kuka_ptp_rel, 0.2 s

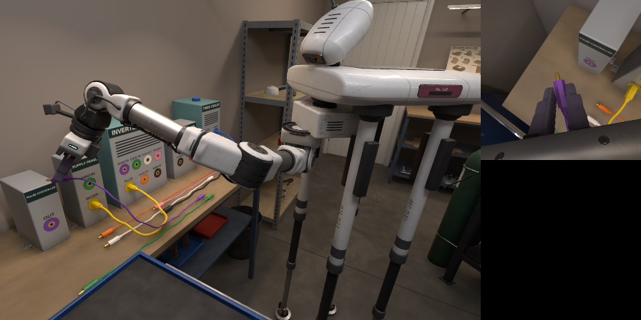R joints -52 103 71 74 98 80 -27, 922 146 267, 57 3 -82, 5 -100 0, 14. Torso joints 595. Base. Camera 614 780 558, -19 -90 -39, -98 19 3

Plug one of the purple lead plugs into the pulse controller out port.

PTP_REL {A1 -3.29, A2 -4.79, A3 0.19, A4 3.85, A5 -1.42, A6 -3.03, A7 8.59}
GRIP(0.0)
